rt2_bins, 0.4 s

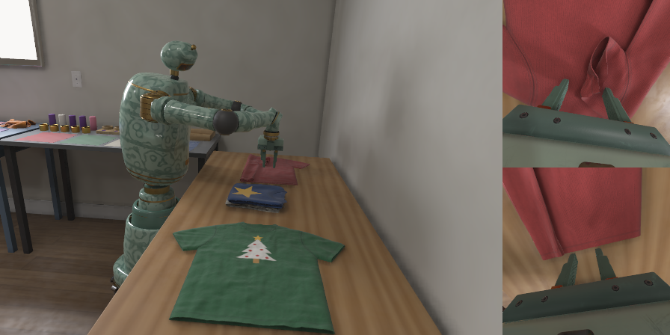R 557 -103 85, 0 1 -100, 100 -2 0, 35. L 554 211 28, 0 -1 -100, -100 0 0, 64. Base. Camera 547 -1476 501, -5 95 -30, 100 7 5

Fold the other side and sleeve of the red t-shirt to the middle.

0 128 128 128 128 128 128 175 153 128 128 128 128 128 107 128 128 128
